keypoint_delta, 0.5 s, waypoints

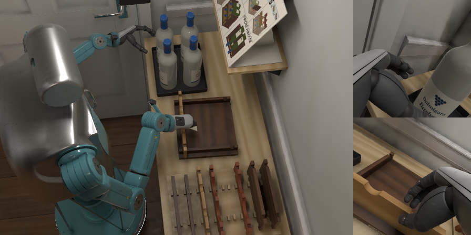R 24 1572 787, 2 96 26, 99 -5 11, 21, tips 15 29 125, 24 65 125, 7 64 125. L -123 1549 1177, 88 41 -26, -28 0 -96, 87, tips 15 4 124, 21 -98 126, 4 -98 125. Base. Camera 1671, 0 89 46, 100 0 0

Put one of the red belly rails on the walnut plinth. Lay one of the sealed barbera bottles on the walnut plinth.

R555442374496507470505508471t500498500i500500500m500501500 L500500500499500495501500504t500500501i500500500m500501500 B500500500
